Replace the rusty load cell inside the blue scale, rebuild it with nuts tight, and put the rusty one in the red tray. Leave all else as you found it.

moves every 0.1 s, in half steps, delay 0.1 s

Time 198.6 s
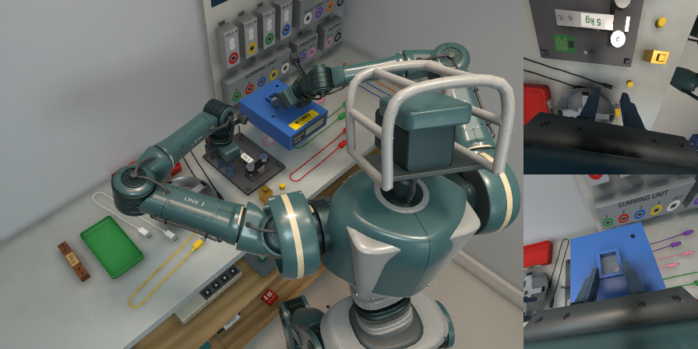C549 R500702493452572550573500569041e597648460 L464725443500600500573500432035e428666375

R402488454 L443492451500392500500
R404496454 L443492453500394500500
R409508458 L443494451498394500500
R440538473 L445496451498398500500
R474568488 L447496454498402500500
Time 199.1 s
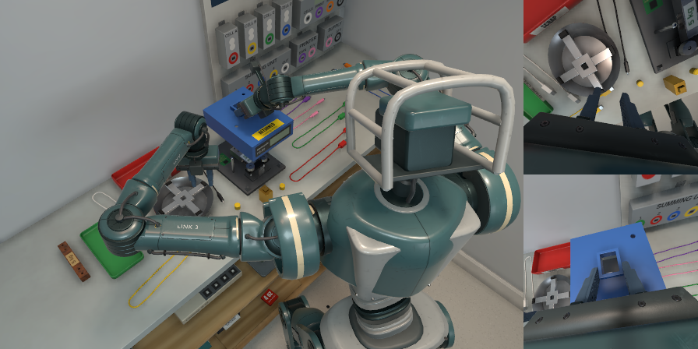C549 R477701482453572550573500569041e577651453 L450723431500600500599500513035e427673360

R496584499 L459496464500420502500
R500586500 L472498478500446502500
R500584498 L487498487498472500500
R502578498e489532502 L495500497498490500500
R502558500 L500500500
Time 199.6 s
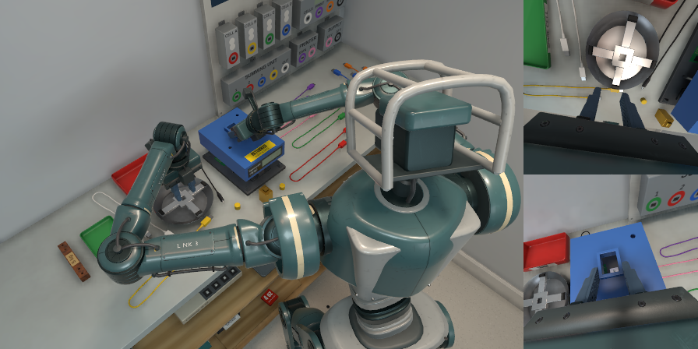C549 R473722480452572550573500569041e572661453 L441722423501600499573500568035e427679350

R502540500e499528506
R502528500e502530509
R502524498e503526507
R500514498e501518504
Re502506502
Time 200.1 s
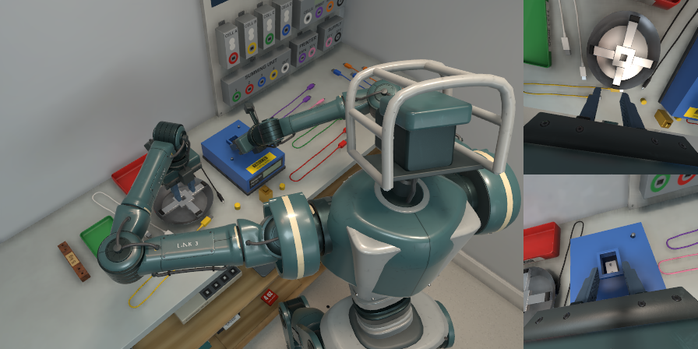C549 R474733481452572550573500569041e571669454 L441723423500600499573501568035e427679351

hold
hold
R498506498500500500517 L500500500500500500505
hold
R498504498
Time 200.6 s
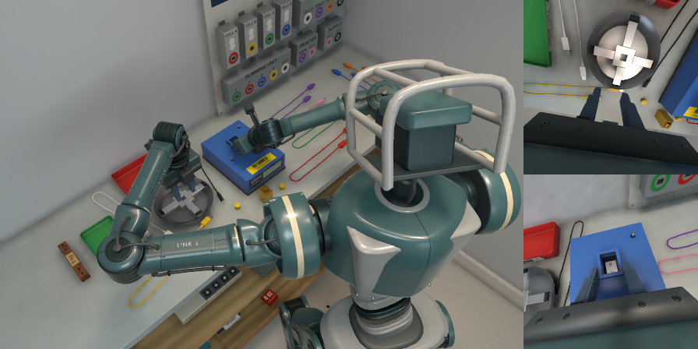C549 R474733481452572551573500569044e571669455 L441722423500600499573501568036e427678351

hold
R498500498 L502502502
R500480500 L525506508
R508456502498500500500 L554512516
R545448508493500494500 L580516526
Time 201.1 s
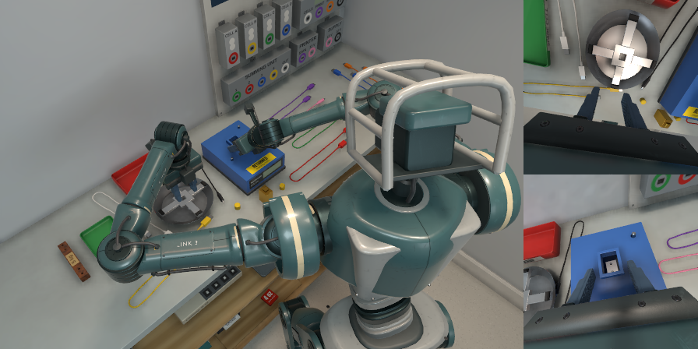C549 R473732480452572550573500569058e571669455 L443723424500600499573501568040e427678351

R582456510490500492500 L597520532e497460559
R601468514488500489500 L604520531
R610474514486500489500e592458526 L604520531502500500500
R612478512487500487500 L604522531
R610480512487500487500 L603522533
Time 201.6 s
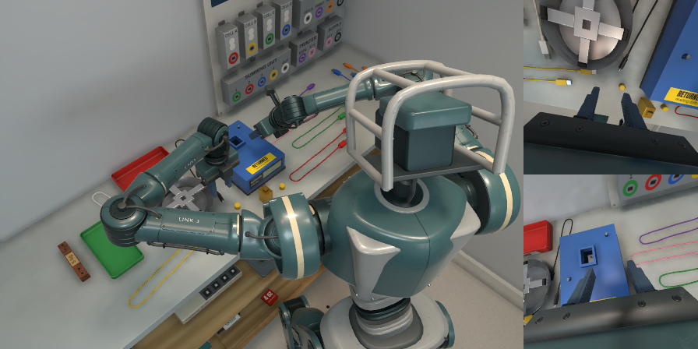C549 R493721483457579544573501569058e589658461 L467728431500600499573501568040e427668368

R612482514487500487500 L603520533
R612484514487500487500 L598520530e536470598
R610484512486500489500 L577514523e534476577
R612484512486500489500 L551508517
R612486512487500487500 L525504509
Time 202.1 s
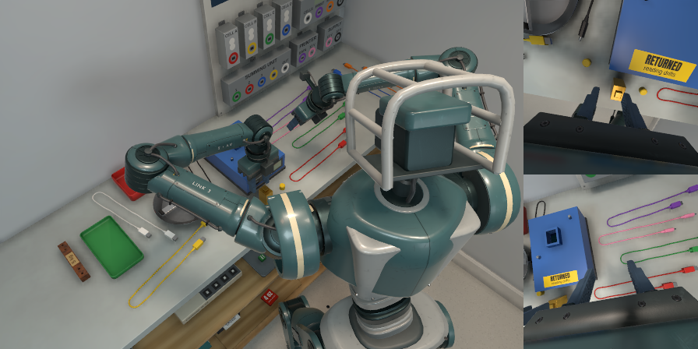C549 R525715487467588533572501569058e620652464 L494734439499600499573501568040e436660396

R610484512487500487500 L509504504
R610486512487502487500 L502502500
R612486512487502487500e579498476
R610486512488500487500e575498474
R610484512488500487500e574504471
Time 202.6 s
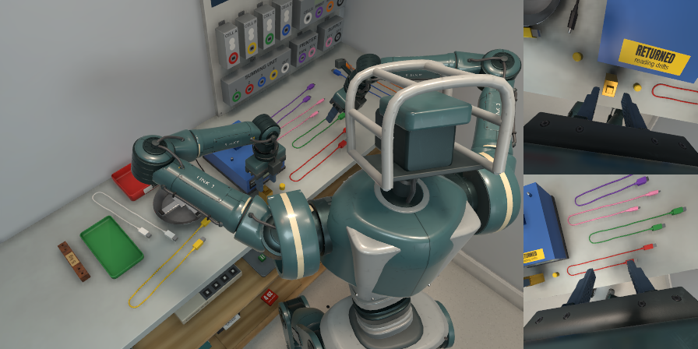C549 R555711490477595523573501569058e642652459 L496734440500600499573501568040e437660398

R612486512486500489500e568508470
R612486512486500489500e562508469
R610486512487500487500
R610486512487500487500
R612486512487500487500
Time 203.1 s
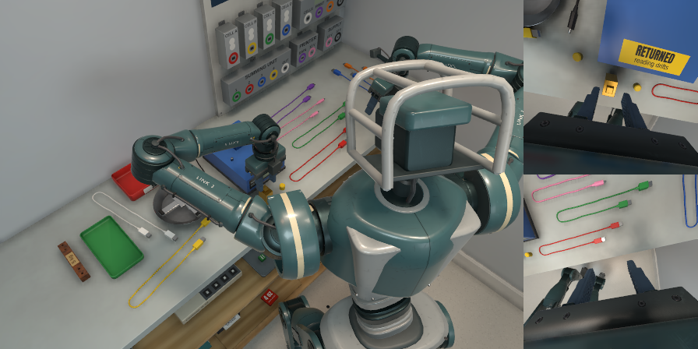C549 R584707494487599512572501569058e658655451 L496734440500600499573501568040e437660398

R612486512488500487500
R608486511488500487500
R602486512488502489500e528504475
R582490510490502490500e518500482
R556492506493500492500
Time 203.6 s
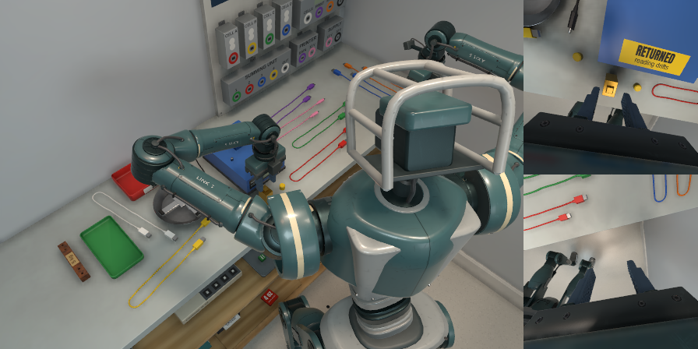C549 R610704497496600501573502569058e666657445 L496734440500600499573501568040e437660398

R528496502
hold
hold
hold
hold
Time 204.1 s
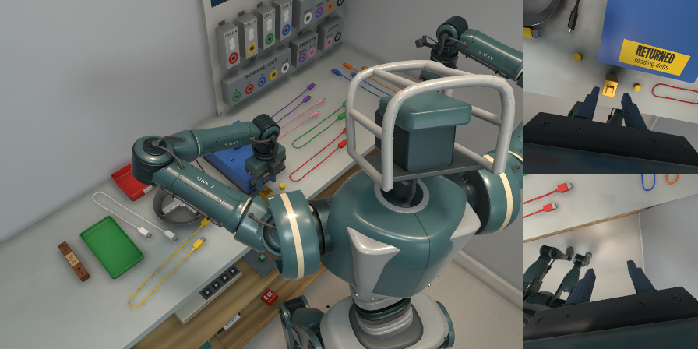C549 R617703498500600499573501569058e668658444 L496734440500600499573501568040e437660398

L498518498
L499536496
L499540496
L500534498
L500518498
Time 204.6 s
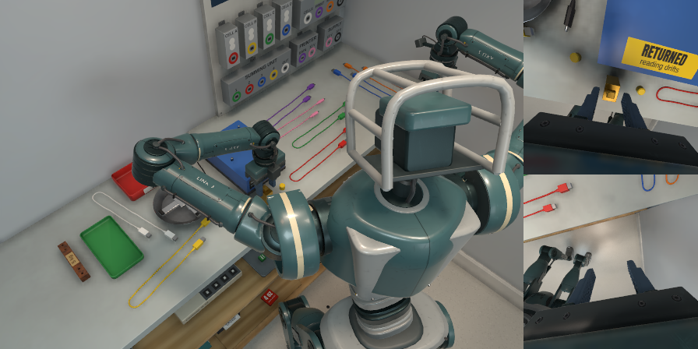C549 R617703498500600499573501569058e668658444 L495740439500600499573501568040e437662399

hold
L500500500
hold
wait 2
L500500500500502500460
hold
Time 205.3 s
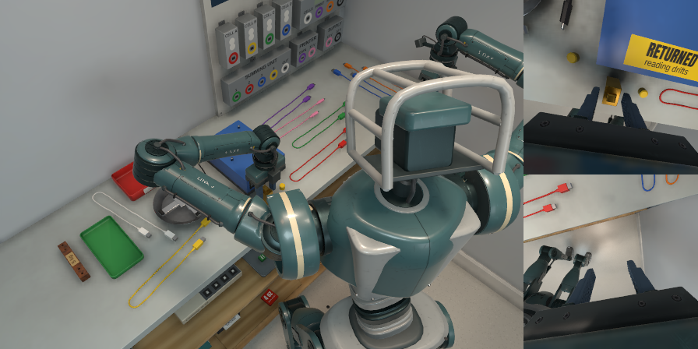C549 R617703498500600499573501569058e668658444 L496742439500600499573501568040e437663399

hold
hold
hold
hold
L500484500
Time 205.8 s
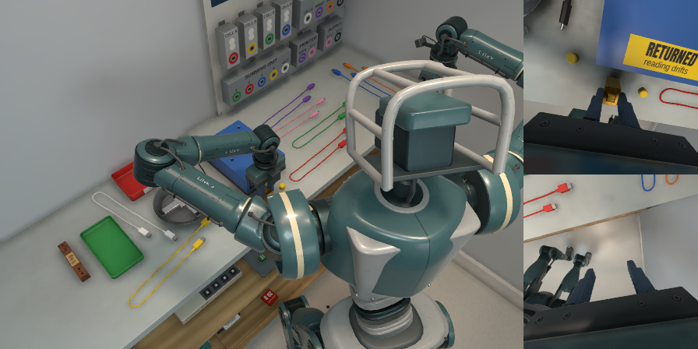C549 R617703498500600499573501569058e668658444 L496742439500600499574501568025e437663399

L500458500
L496430507e501466484
L490410518
L482406537
L472418555500498500500
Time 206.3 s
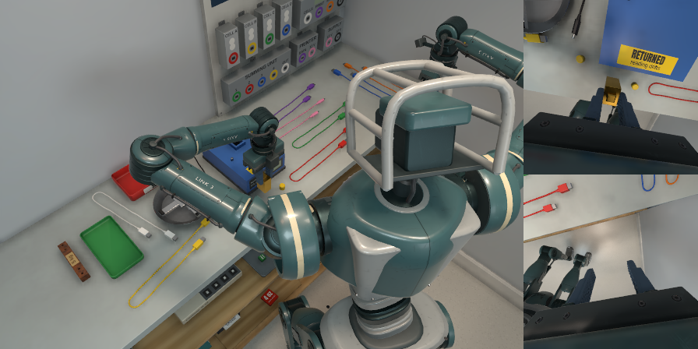C549 R617703498500600499573501569058e668658444 L493724443500600499574501568025e437656395

L461434573
L455452582
L452466590
L451480594e524494538
L451492594e529496543
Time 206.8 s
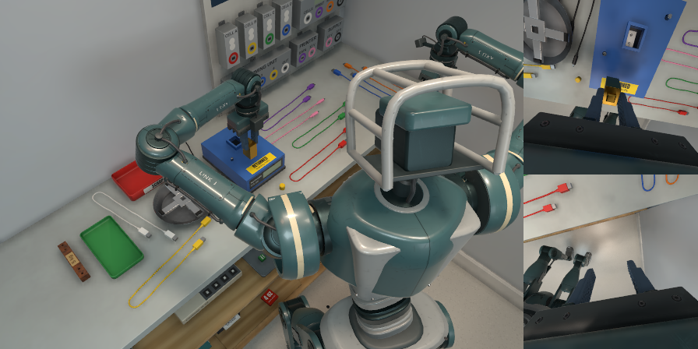C549 R617703498500600499573501569058e668658444 L482712465500600499573501568025e442654402

L451504592
L456512578
L469518557
R500500500 L483516533
L493510513
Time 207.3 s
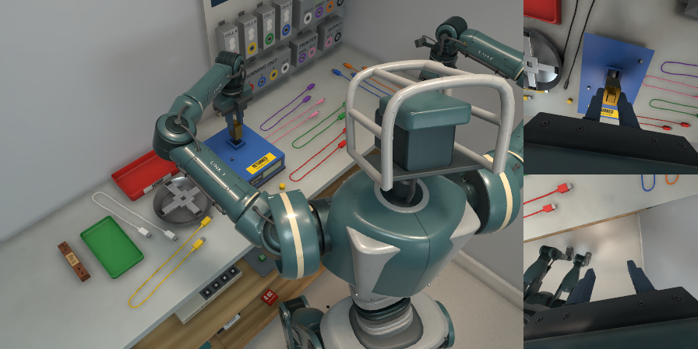C549 R617703498500600499573501569058e668658444 L473715482500600499573501568025e447656411

L498504502
L500504498
hold
hold
hold
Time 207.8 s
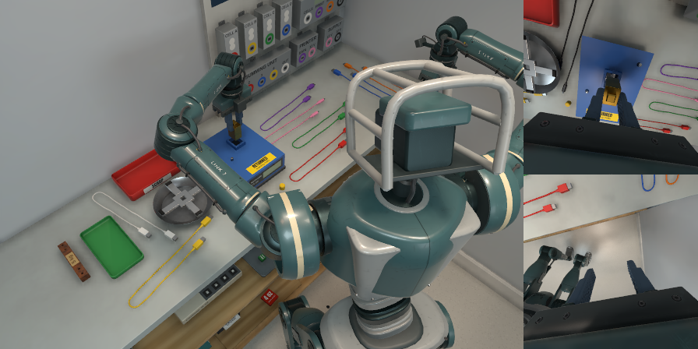C549 R617703498500600499573501569058e668658444 L472716482500600499573501568025e447657412

L500516498
L500532500
L500536500
L500530500
L500524500
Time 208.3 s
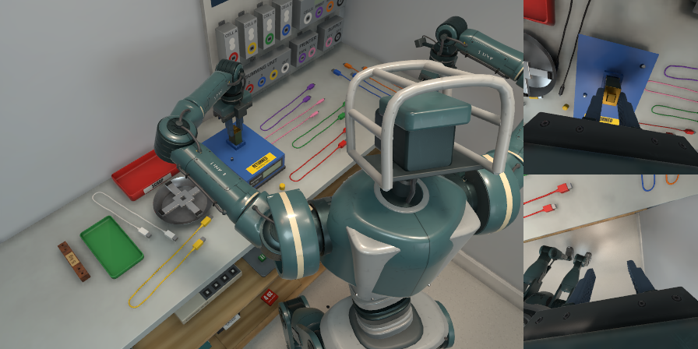C549 R617703498500600499573501569058e668658444 L472723482500600499573501568025e447660412

L500520500
hold
L500502500
hold
hold
L498510500
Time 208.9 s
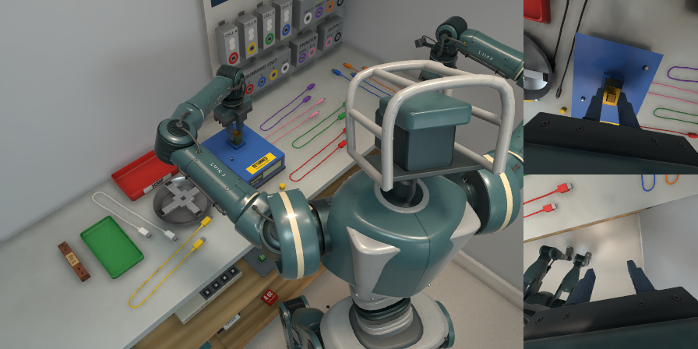C549 R617703498500600499573501569058e668658444 L472725482500600499573500568025e447661413

L497522497
L498526498
L498524498
L498520498
L498516498
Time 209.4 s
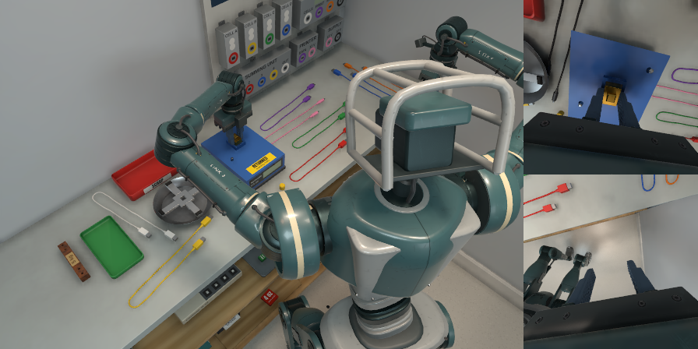C549 R617703498500600499573501569058e668658444 L472731482500600500573500568025e446663413

hold
hold
L498510498500500500500
hold
hold
L498510498498500500510
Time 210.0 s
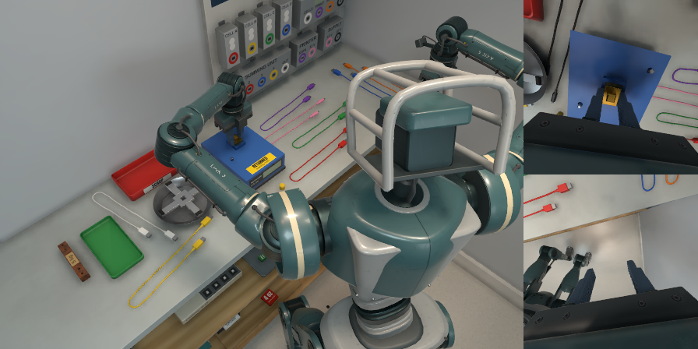C549 R617703498500600499573501569058e668658444 L472731482500600500573500568025e446663413

hold
L497510497
hold
L493506494
L493484494
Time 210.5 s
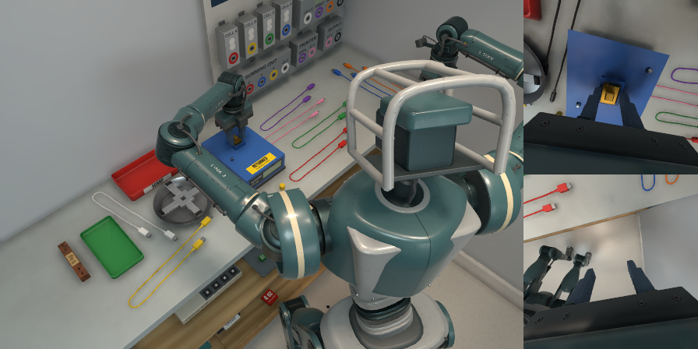C549 R618703498500600499573501569058e668658444 L473731483501600500573500568034e446663413

L497456493
L515430489502500500500
L532430474
L555464455e496468481
L573506438
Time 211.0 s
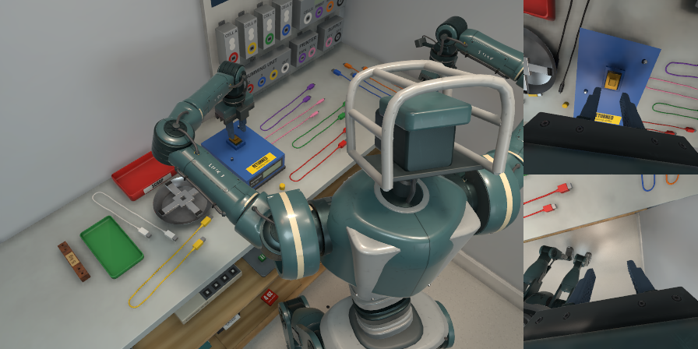C549 R617703498500600499573501569058e668658444 L476718478500600500573500569035e445657409

L582532432
L582542432
L578552435
L573560438
L568570443
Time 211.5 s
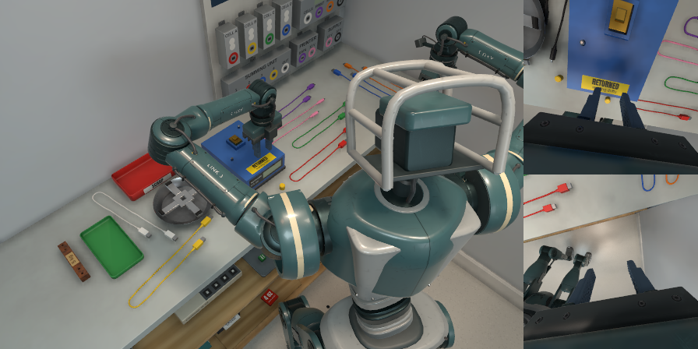C549 R617703498500600499573501569058e668658444 L497728461499600500573500569035e445657410

L558574451e518518529
L540566468e517518526
L520550484e510518519
L506528493
L500512498
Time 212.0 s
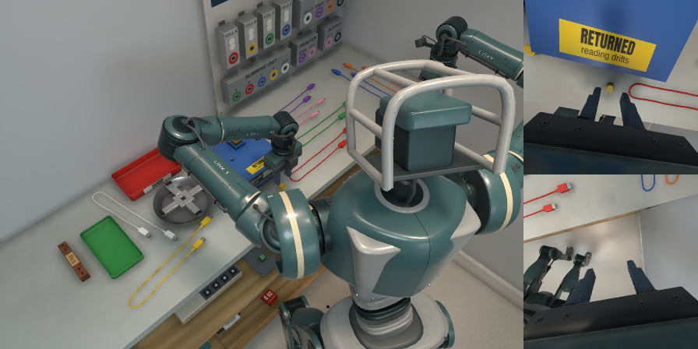C549 R617703498500600499573501569058e668658444 L508743452499600500573501569035e449661415

hold
hold
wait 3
L500500502
hold
hold
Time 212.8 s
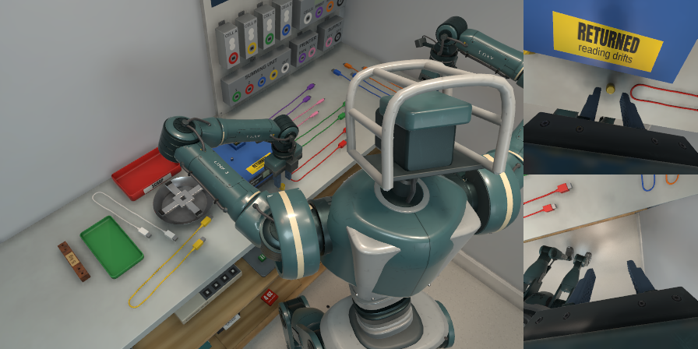C549 R617703498500600499573501569058e668658444 L508745452500600500573500569035e449662415

hold
L500516500498500500497
L498532500
L498536500
L500530500
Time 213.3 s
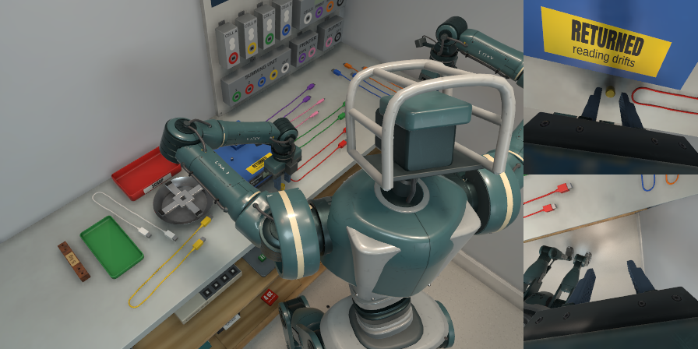C549 R617703498500600499573501569058e668658444 L508750452500600499573501569032e449665416

L500518500
hold
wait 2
L500500500500500500468
hold
hold
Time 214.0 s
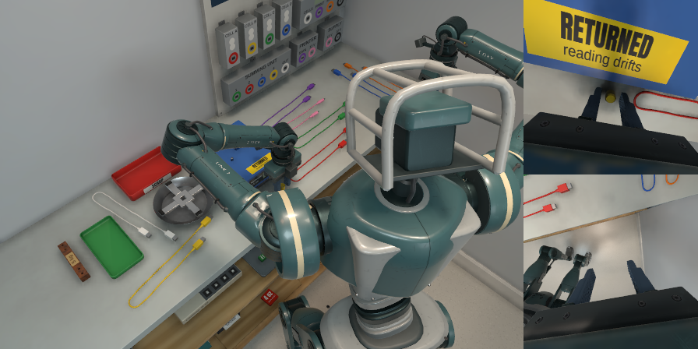C549 R617703498500600499573501569058e668658444 L508752452500600499573501569032e449666417

hold
hold
hold
L500486500
L500460500
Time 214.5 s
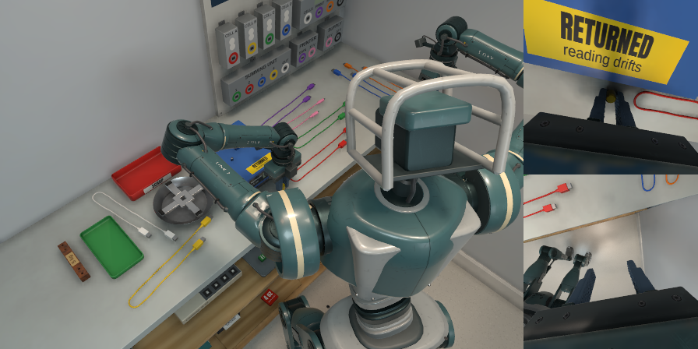C549 R617703498500600499573501569058e668658444 L508752451500600499573501569017e449666417

L496432507
L487416520
L473414537e495462478
L462426553e499470485
L452440567
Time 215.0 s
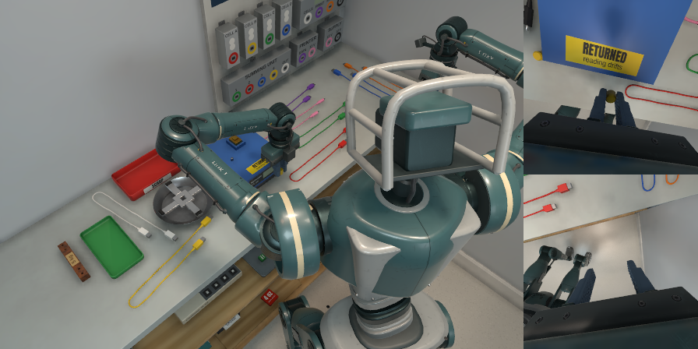C549 R617703498500600499573501569058e668658444 L505735456500600499573501569017e448659413

L448456577
L445468582
L443478584
L440486585502500500500
L440494585
